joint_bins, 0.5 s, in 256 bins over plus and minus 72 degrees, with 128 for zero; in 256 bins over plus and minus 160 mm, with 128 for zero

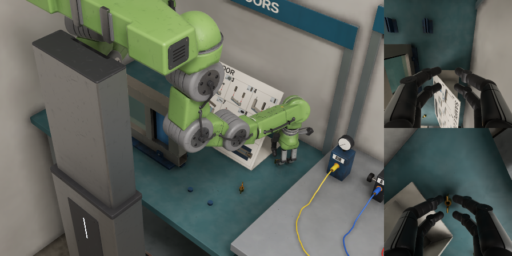R joints 8 -6 54 36 161 95 -96, 529 -222 797, 9 15 -98, -52 -84 -17, 16, tips 18 -16 147, 18 16 147, -18 16 146, -18 -17 146. L joints 20 9 77 32 70 -160 -130, 536 366 1078, 0 0 -100, 100 -1 0, 25, tips 18 20 147, 18 -21 146, -18 -20 146, -18 21 147. Torso joints 782. Base. Camera -745 -938 2121, 57 51 -64, 67 -74 1

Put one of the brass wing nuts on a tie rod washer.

127 131 123 126 130 124 130 0 128 135 128 128 120 128 128 121 128 128 134 128 128 128 128 128 128 128 128 51 128 128 128 128 128 128 128 128 128 128 128 128 128 128 128 128
